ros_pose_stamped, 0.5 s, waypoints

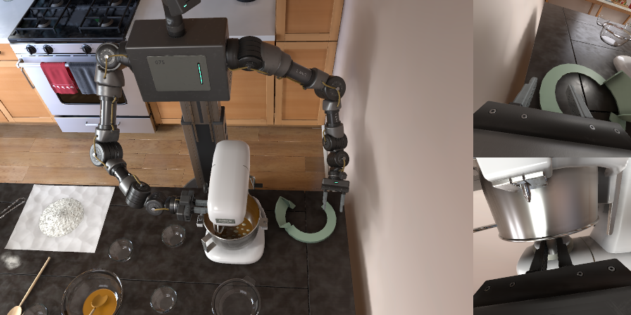R 514 116 253, 5 100 -3, -100 5 -6, 18. L 398 599 64, 86 -13 -50, -13 -99 2, 58. Base. Camera 1289 331 1547, -61 -8 -78, -5 100 -6
right_pose: {position: {x: 0.5137, y: 0.1159, z: 0.2535}, orientation: {x: -0.512, y: 0.505, z: 0.462, w: 0.519}}
right_gripper: {position: 0.0180}
left_pose: {position: {x: 0.3981, y: 0.5987, z: 0.0644}, orientation: {x: 0.863, y: -0.054, z: 0.500, w: 0.041}}
left_gripper: {position: 0.0580}
base: {forward: 0.0000, left: 0.0000, turn_left: 0.000}

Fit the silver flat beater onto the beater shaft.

right_pose: {position: {x: 0.4975, y: 0.1644, z: 0.2361}, orientation: {x: -0.553, y: 0.566, z: 0.424, w: 0.441}}
right_gripper: {position: 0.0002}
left_pose: {position: {x: 0.3978, y: 0.5982, z: 0.0649}, orientation: {x: 0.863, y: -0.054, z: 0.500, w: 0.041}}
